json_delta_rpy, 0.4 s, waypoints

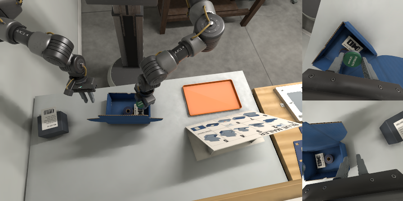R 582 -157 181, 37 6 -93, 1 -100 -6, 22. L 583 94 137, 8 -15 -99, 87 50 0, 51. Base. Camera 862 101 910, -35 5 -94, 2 100 4

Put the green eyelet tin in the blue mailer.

{"right": {"position": {"x": 0.0, "y": 0.0, "z": 0.3}}, "left": {"position": {"x": 8.9, "y": -119.0, "z": -14.4}, "rotation": {"roll": -0.2, "pitch": 0.1, "yaw": -4.4}, "grip": 0.42}}
